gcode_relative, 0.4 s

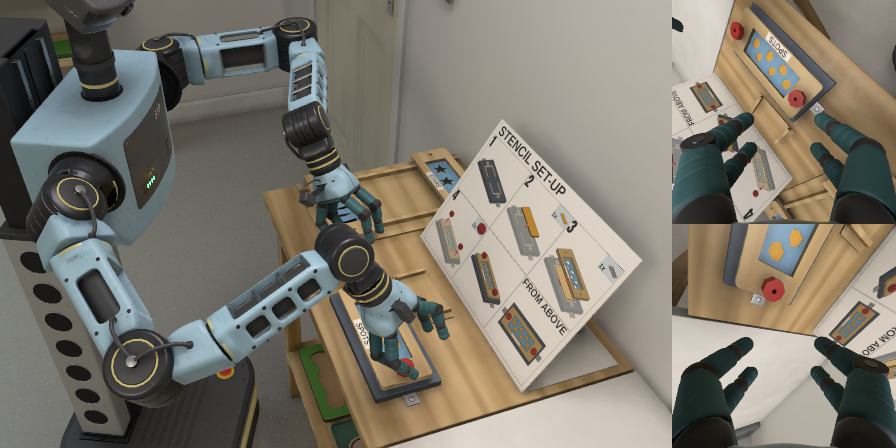R 607 -285 138, 53 -1 -85, 56 76 34, 63, tips 19 -39 131, 19 39 131, -19 38 131, -19 -38 131. L 490 -30 139, 44 -30 -85, -78 34 -52, 62, tips 19 39 131, 19 -39 132, -19 -39 131, -19 39 132. Base. Camera 553 -961 952, -8 76 -65, 99 11 0

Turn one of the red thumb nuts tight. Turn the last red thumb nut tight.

T1 G91 G1 X1.1 Y-2.7 Z4.9 A-0.1 B-3.0 C-0.1 S60.1
T1 M100 (thumb) 0.0 1.3 0.0
T1 M100 (index) 0.0 -1.0 -0.1
T2 G91 G1 X-2.0 Y3.7 Z4.7 A-1.8 B-2.5 C0.2 S60.3
